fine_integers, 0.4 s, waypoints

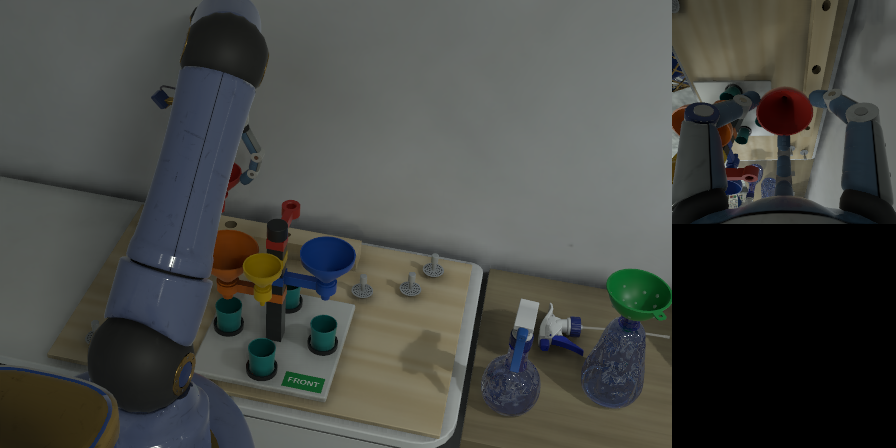R 581 88 212, 2 0 -100, 87 -50 2, 63, tips 0 -39 146, 35 20 147, -34 20 146. Base. Camera -650 -339 1140, 77 15 -62, 23 -97 5
58147,8771,21233,27103,15700,282,6280,0,-3869,14629,3479,1997,14656,-3420,1954,14622,0,0,0

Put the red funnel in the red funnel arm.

54142,-392,29233,27014,15836,-5,4831,0,-2865,14386,2134,1239,14297,-2083,1208,14266,32,25,-3
